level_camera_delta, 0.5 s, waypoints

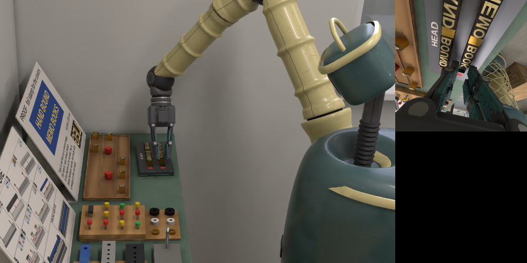R -57 947 1795, 7 88 -47, 99 0 16, 20. Base. Camera 997, 2 43 90, 100 -5 0

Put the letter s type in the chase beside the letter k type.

R479476512500519500500 B500500500
